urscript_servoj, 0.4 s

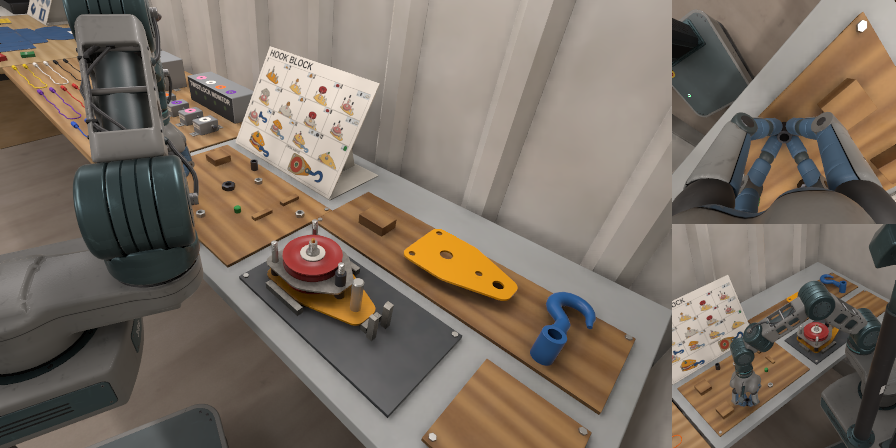R joints 5 -89 41 87 0 52 65, 276 430 28, 0 0 -100, 95 31 0, 16, tips 0 -16 158, 17 0 158, 0 18 158, -18 0 158. Torso joints 580. Base. Camera 252 -461 540, 38 70 -60, 90 -44 5
servoj([0.0934, -1.5522, 0.7187, 1.5149, 0.0026, 0.9064, 1.1424])
rq_move(230)
set_thumb([0.000, -0.016, 0.158])
set_index([0.017, 0.000, 0.158])
set_middle([0.000, 0.018, 0.158])
set_ring([-0.018, 0.000, 0.158])
set_torso([0.580])
set_base([0.000, 0.000, 0.0000])

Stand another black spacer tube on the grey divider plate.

servoj([0.1083, -1.5601, 0.6733, 1.5328, 0.0027, 0.9333, 1.1353])
rq_move(255)
set_thumb([0.000, -0.008, 0.153])
set_index([0.005, 0.000, 0.151])
set_middle([0.000, 0.006, 0.151])
set_ring([-0.005, 0.000, 0.151])
set_base([0.000, 0.000, -0.0004])
